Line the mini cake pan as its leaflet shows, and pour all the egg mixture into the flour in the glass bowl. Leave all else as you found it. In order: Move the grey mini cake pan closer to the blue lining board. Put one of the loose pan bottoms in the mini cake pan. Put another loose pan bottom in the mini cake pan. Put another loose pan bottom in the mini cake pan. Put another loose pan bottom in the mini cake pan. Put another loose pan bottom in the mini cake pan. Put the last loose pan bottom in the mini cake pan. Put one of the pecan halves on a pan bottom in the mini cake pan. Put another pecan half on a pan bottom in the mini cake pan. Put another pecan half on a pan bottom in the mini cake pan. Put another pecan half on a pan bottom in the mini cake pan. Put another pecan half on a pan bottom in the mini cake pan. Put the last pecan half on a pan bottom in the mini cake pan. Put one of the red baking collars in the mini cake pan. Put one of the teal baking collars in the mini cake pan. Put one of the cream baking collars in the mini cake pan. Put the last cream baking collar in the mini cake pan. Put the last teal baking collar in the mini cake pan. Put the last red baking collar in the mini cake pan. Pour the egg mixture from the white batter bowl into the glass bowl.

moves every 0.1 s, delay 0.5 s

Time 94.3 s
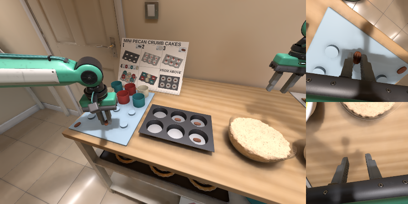C538 R619564347500600500405500531036e653535265 L459591332499600500402499479016e374521298 E499538

L551499494501476500500
L551499494501476500500
L550499494500475499500
L549500494500475499500e551491506
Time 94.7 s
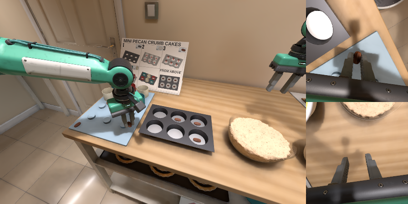C538 R619564347500600500405500531036e653535265 L482591329499600500417499444016e394513308 E499538

L546502495501477499500e550492503
L541504495501480499500e543497502
L523503497500488499500e525500501
L506500499e508501501
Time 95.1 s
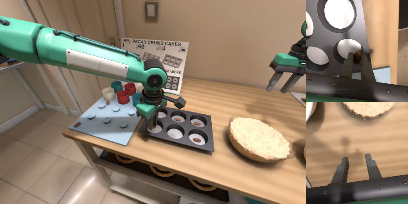C538 R618564347500600500405500531036e653535265 L505591327499600500444499417016e417508314 E499538

hold
hold
L500507500
L501514500
